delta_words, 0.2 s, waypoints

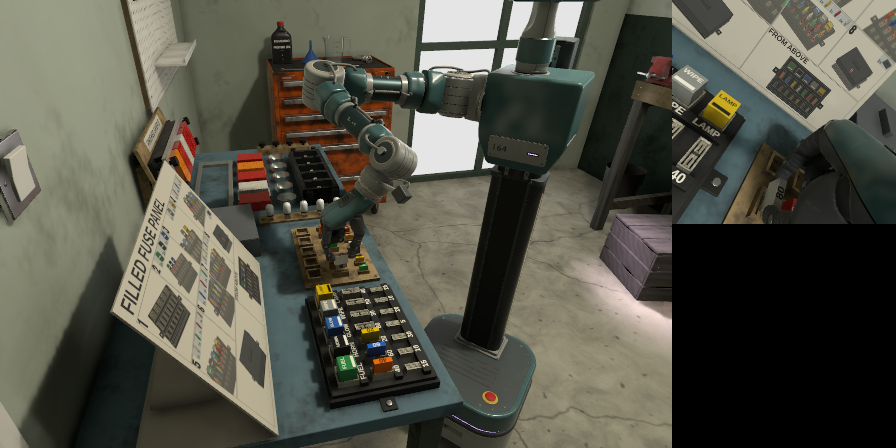R 9 489 710, -1 100 -1, -97 -1 -22, 12, tips 15 27 124, 17 65 126, 6 44 68, -9 40 61, -21 40 55. Camera 556, 0 51 86, 100 0 0

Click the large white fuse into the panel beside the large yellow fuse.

R right 6 up 25 near 23 tipaway 0 close 12t502523493i502478492m500500497r500500497l500501498
